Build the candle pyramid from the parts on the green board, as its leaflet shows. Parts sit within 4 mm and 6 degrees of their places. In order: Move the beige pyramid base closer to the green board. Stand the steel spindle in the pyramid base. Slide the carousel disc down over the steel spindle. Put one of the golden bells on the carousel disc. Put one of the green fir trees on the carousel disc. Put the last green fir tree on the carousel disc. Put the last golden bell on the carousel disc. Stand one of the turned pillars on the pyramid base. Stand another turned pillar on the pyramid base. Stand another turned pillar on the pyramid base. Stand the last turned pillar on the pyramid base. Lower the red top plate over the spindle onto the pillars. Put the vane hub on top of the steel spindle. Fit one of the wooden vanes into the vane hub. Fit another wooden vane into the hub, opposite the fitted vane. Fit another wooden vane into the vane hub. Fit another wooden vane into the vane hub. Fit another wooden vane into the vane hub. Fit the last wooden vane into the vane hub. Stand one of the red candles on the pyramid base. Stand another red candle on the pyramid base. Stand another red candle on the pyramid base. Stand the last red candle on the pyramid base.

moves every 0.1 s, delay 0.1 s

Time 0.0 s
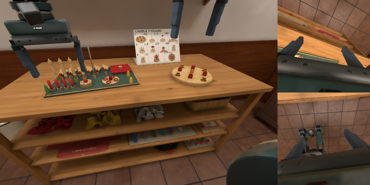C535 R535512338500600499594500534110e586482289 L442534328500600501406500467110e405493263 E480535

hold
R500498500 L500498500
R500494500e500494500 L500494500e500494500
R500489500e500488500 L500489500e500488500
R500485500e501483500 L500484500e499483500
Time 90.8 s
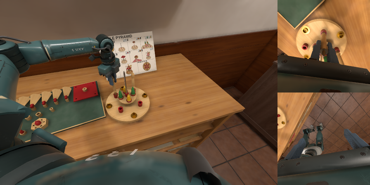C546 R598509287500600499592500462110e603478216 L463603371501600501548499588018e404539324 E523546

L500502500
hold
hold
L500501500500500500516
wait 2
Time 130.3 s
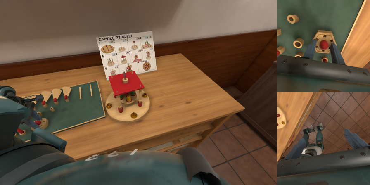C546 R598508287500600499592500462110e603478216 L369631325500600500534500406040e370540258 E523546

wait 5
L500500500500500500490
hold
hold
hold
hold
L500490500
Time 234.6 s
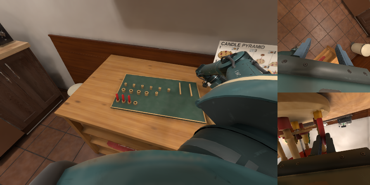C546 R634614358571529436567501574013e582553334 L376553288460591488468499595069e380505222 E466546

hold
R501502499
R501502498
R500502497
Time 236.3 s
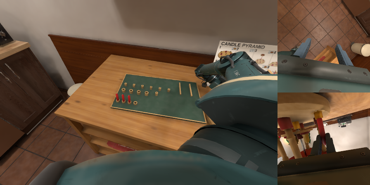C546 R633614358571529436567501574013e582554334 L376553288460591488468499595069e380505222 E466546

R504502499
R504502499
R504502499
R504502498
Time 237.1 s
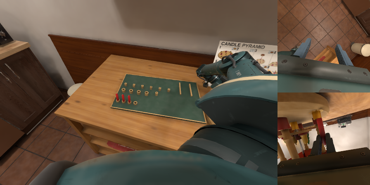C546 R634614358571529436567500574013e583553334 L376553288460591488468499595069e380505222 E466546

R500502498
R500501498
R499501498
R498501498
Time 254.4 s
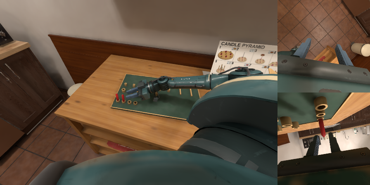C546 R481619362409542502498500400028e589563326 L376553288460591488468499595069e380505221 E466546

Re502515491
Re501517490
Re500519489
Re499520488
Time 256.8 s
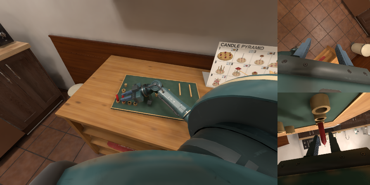C546 R473625363409542502498500400028e566605301 L376555288460591488468499595069e380505221 E466546

hold
hold
R500500500500500500482
hold
hold
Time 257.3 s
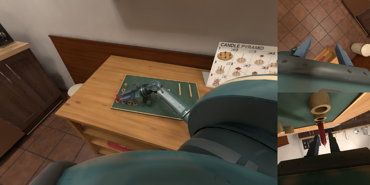C546 R472625363409542502498500400022e565605301 L376555288460591488468499595069e380505221 E466546

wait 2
R500500500500500500497
R500500500500500500497
R500500500500500500497
R500500500500500500497
R500500500500500500497
R500500500500500500497
R500500500500500500497
R500500500500500500497
R500500500500500500497
R500498500500500500497
R501490500500500500497
R503483498500501500497
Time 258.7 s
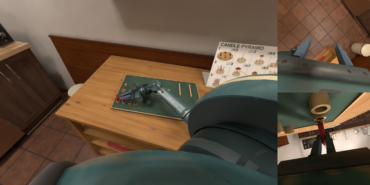C546 R472625363409542502498500400013e565605301 L376555288460591488468499595069e380505221 E466546

R514482491500504500506
R527486482500507501500
R539491472500510501500e538498457
R547494466500512500500e541495443
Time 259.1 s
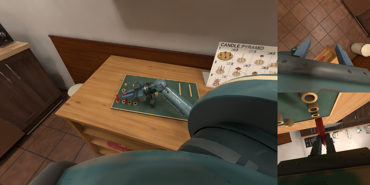C546 R479618359410542507492500400013e574604296 L376555288460591488468499595069e380505221 E466546

R550496464500513500500e538489435
R552497463500513500500e532483429
R552497463500513500500e524478425
R552497463500513501500
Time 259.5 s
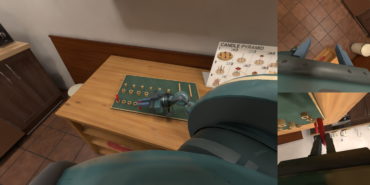C546 R500616343413543525473501404013e591599268 L376555288460591488468499595069e380505222 E466546

R552497464500513501500
R553497464499514500500e487468420
R553497466500514500500e460479421
R556497467500514500500e439488429
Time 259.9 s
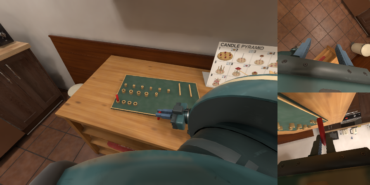C546 R523614327420543541454500411013e593586234 L376555288460591488468499595069e380505222 E466546

R557497469500513500500e438491448
R558498471500513500500e456485464
R560498474500514501500e475481475
R563498477500514501500e479491485
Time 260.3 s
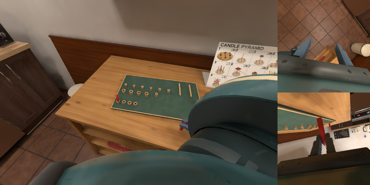C546 R549612313430543557437501422013e570579209 L376555288460591488468499595069e380506222 E466546

R565497480500514500500e482502495
R565497483500514500500e484514504
R564498484500514501500e493515508
R565498484500514501500e504510508
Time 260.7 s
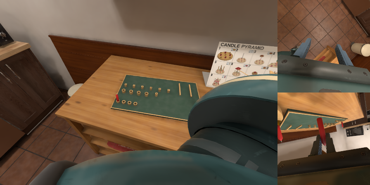C546 R577610304444544570422501437013e563578206 L376555288460591488468499595069e380505222 E466546

R565498486500514500500e511508509
R566499489500514500500e514511513
R562505498500515501500e515516519
R553510509500515501500e516515520
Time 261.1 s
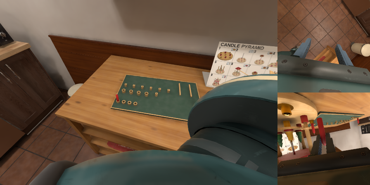C546 R606608298459543580411501454013e567582210 L376555288460591488468499595069e380505222 E466546

R531513516500511500500e510512515
R510512518e503509510
R500508512500502500500
hold
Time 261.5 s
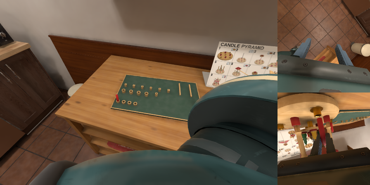C546 R620612304471543586405501468013e572588217 L376555288460591488468499595069e380505221 E466546

hold
hold
R500500501
R500502502
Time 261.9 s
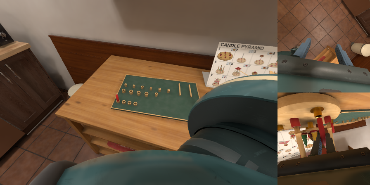C546 R620613305472543586405501469013e572588217 L376555288460591488468499595069e380505222 E466546

R500503504
R499504505
R499505503499500500500
R500505501
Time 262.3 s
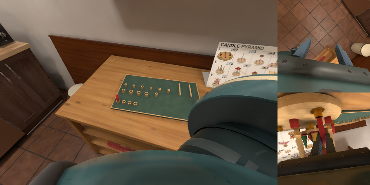C546 R620614306472543586405501469013e572589218 L376555288460591488468499595069e380505221 E466546

R500505500
R500506500
R500506500
R500505500
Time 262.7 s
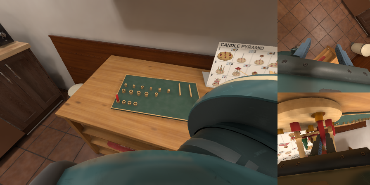C546 R620617306472544585405500469013e572589218 L376555288460591488468499595069e380505222 E466546

R500505500
R500505500
R500504500
hold
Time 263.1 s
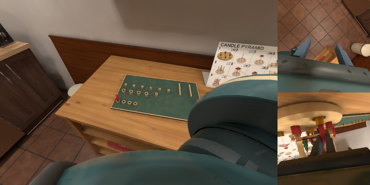C546 R620619306472544585405500469013e572590219 L376555288460591488468499595069e380505222 E466546

hold
R500501500
R500501500500500500512
R500500500
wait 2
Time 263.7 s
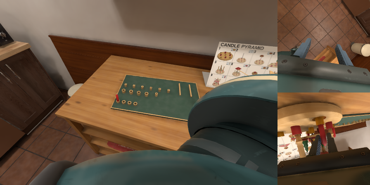C546 R620619306472543586405500469023e572590219 L376555288460591488468499595069e380505222 E466546

R501499498
R504495489
R506488480
R502474477499496500500
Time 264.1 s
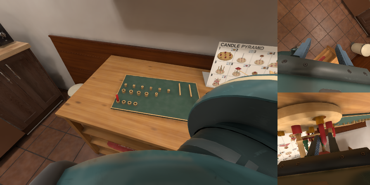C546 R621618304472543586405500469025e572589218 L376555288460591488468499595069e380505221 E466546

R496461481499492500500e505488492
R489449486499488500500e506497501
R482444490499484500503e512494502
R475442493499482499500e517484497
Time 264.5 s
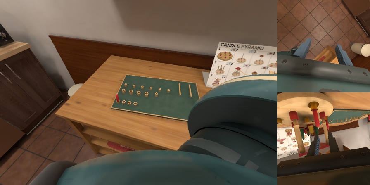C546 R619602296463545581409500459025e573585215 L376555288460591488468499595069e380505222 E466546

R470444496499481499500
R462447500499480500500
R455454505500479500500
R448465512501478500500e516503514
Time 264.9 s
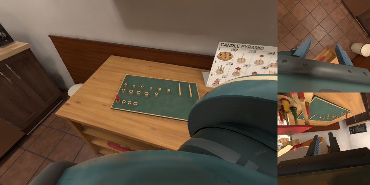C546 R606577294443547567424500435028e581577214 L376555288460591488468499595069e380506222 E466546

R443477517501479501500e515511520
R443489522500482501500e513510519
R441499525500483501500e513510520
R441505527502485502500
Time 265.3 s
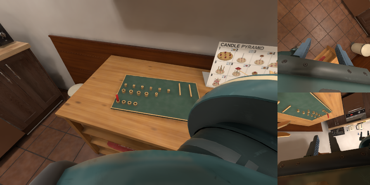C546 R582567300425548546447500415028e588578220 L376555288460591488468499595069e380505221 E466546

R442509528502487503500
R444512527502488505500e504528536
R445513527502490506500e497533540
R444515529503492508500
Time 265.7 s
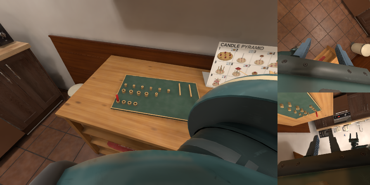C546 R556570312415544529467500406028e592586232 L376555288460591488468499595069e380505222 E466546

R445517529504494511500e488524527
R446520528504496514500e483523519
R448523527504499516500
R450526527505502518500
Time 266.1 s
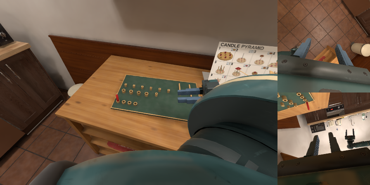C546 R532578324406528522477500403028e587597245 L376555288460591488468499595069e380505221 E466546

R450529528505503518500
R452531529504503513500
R453533530502502507500
R454534531500501500500
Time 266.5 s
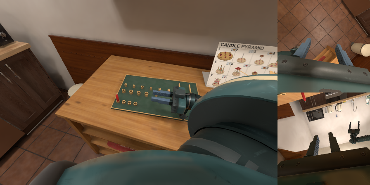C546 R511590336403503525475500403028e568609250 L376555288460591488468499595069e380505222 E466546

R453535532498500494500
R454536533497499488500e484508539
R456537533496498483500e485505545
R459535532496498480500e487502548
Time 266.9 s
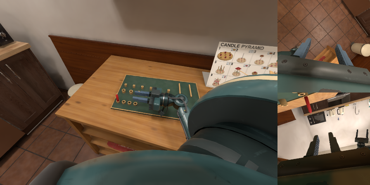C546 R490605349403510524476499403028e559614264 L376555288460591488468499595069e380505222 E466546

R463532531496498479500e487498549
R472525524497498483500
R483517515498499488500
R491509508499499493500
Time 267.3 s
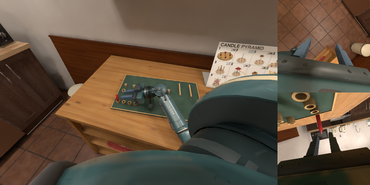C546 R475618361409536518480500402028e553614284 L376555288460591488468499595069e380505221 E466546

hold
hold
hold
R491506502
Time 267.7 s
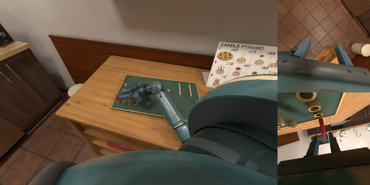C546 R473620363411542517481500402028e552613287 L376555288460591488468499595069e380505221 E466546

R482511504
R479511504
R482508503
R490504502
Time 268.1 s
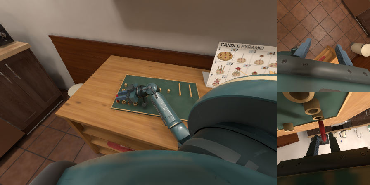C546 R467624365411542517481500402028e548613289 L376555288460591488468499595069e380505221 E466546

R497501501
hold
R500500500500500500482
hold
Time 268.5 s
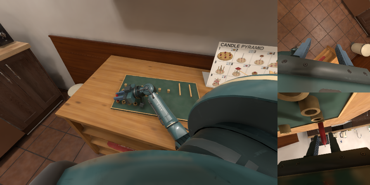C546 R464625365411542517481500402028e546613290 L376555288460591488468499595069e380505222 E466546

hold
hold
hold
hold
R500491500500500500497
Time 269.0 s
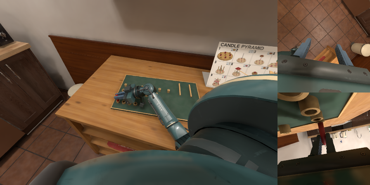C546 R464625365411542517481500402013e546613290 L376555288460591488468499595069e380505222 E466546

R502481500500501500497
R514475497500501498506e507500500
R529474495499501496500
R544473492498503495500
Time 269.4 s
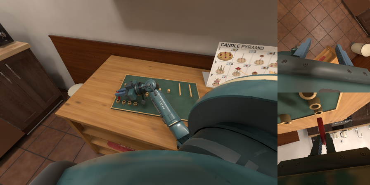C546 R468617364412544518480500402013e548613290 L376555288460591488468499595069e380505221 E466546

R553472490498504494500
R558472489498504493500e536494493
R559472488498505493500e534492493
R559472488498506493500e534491493
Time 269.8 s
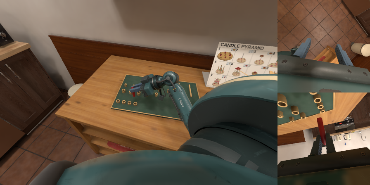C546 R492604360418553523473500404013e562611288 L376555288460591488468499595069e380505221 E466546

R558473487498507493500e533489493
R558473487497509493500e530488493
R559472486496511492500e527488493
R560472484496513492500e526487493
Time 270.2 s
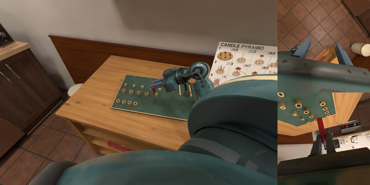C546 R517592354428562530461500408013e576606284 L376555288460591488468499595069e380505221 E466546

R559473483496514492500e535480488
R560474482495516493500e544472480
R560474480496518494500e544468472
R559475478497518497500e535471464
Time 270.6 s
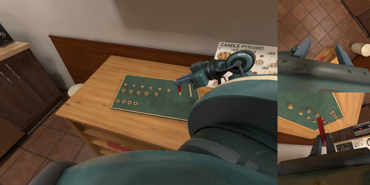C546 R543580346444572541441500419013e591598278 L376555288460591488468499595069e380505221 E466546

R558476477498517499500e526473457
R558477476499516500500e515480456
R559478474501516501500e505485457
R558479473502516502500e498493463
